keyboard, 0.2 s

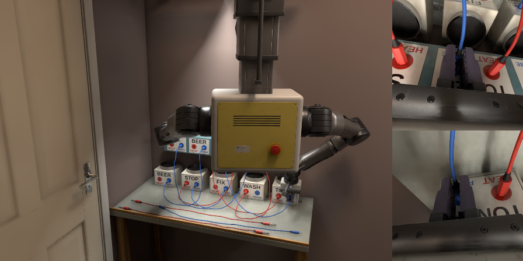R 464 783 1604, 7 98 19, -94 -1 35, 10. L 156 572 1752, 4 99 11, -94 0 35, 10. Base. Camera 838, 0 26 97, 100 1 0

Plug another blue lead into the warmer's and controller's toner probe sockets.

R> d1 r1 w4 l1 x10 L> d1 r1 w3 i1 x10
